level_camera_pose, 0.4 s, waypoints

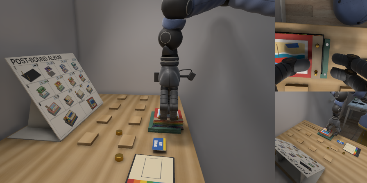R 105 238 622, 0 100 -1, -14 0 -99, 39, tips 0 -32 159, 15 29 162, -15 29 162. Base. Camera 295, 0 23 97, 100 1 0
R526559406500600499486500401039t500500500i500500500m500500500 B500500500

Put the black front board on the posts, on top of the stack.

R520557386501600500532499405085t500477517i500525517m500525517
